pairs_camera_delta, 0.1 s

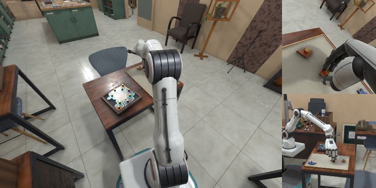R 56 -201 972, 0 69 73, 53 -62 58, 21, tips 21 45 177, 34 87 178, 9 87 178, -14 57 94, -30 55 84. Base. Camera 612, 0 -69 -73

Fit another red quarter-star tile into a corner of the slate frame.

position x=+0 y=+0 z=+0 grip=-10 thumb thumb_x=+0 thumb_y=+7 thumb_z=-1 index index_x=+0 index_y=-4 index_z=+0 middle middle_x=+0 middle_y=-5 middle_z=+0 ring ring_x=+0 ring_y=+0 ring_z=+0 little little_x=+0 little_y=+0 little_z=+0 | base forward=+0 left=+0 turn_left=+0.0
